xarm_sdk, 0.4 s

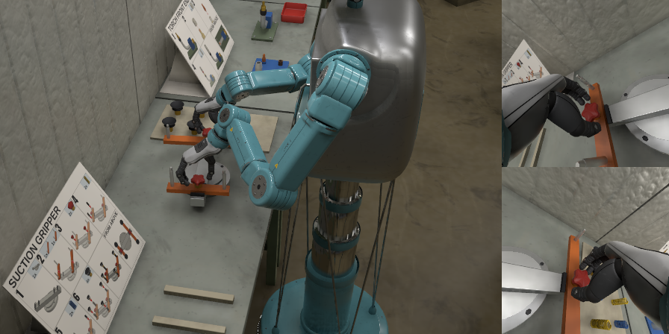R 429 -132 944, 0 0 -100, 93 -38 0, 39, tips 14 19 124, 24 73 125, 6 72 125. L 406 98 948, 0 0 -100, -90 -43 0, 50, tips 15 -14 124, 24 -79 126, 6 -79 126. Base. Camera 20 1511 2167, 13 -77 -63, -99 -17 1
right.set_servo_cartesian([428.8, -131.7, 944.3, -179.8, -0.2, 67.7])
right.set_gripper_position(343)
right.move_thumb(14.4, 18.8, 124.2)
right.move_index(24.2, 72.7, 125.2)
right.move_middle(5.6, 72.4, 125.0)
left.set_servo_cartesian([406.2, 97.8, 947.7, 179.8, 0.0, -64.8])
left.set_gripper_position(442)
left.move_thumb(15.1, -14.4, 124.4)
left.move_index(23.9, -79.3, 125.6)
left.move_middle(6.5, -79.5, 125.6)
base.move(0.0, 0.0, 0.0)

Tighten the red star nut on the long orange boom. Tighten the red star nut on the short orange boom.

right.set_servo_cartesian([428.1, -130.8, 944.3, -179.8, 0.2, 112.4])
right.set_gripper_position(453)
right.move_thumb(15.4, 14.0, 124.2)
right.move_index(24.2, 80.3, 125.2)
right.move_middle(6.8, 79.9, 125.0)
left.set_servo_cartesian([405.7, 98.4, 944.6, 179.8, 0.0, -64.8])
left.move_thumb(15.1, -14.1, 124.4)
left.move_index(23.9, -78.8, 125.6)
left.move_middle(6.5, -78.7, 125.6)
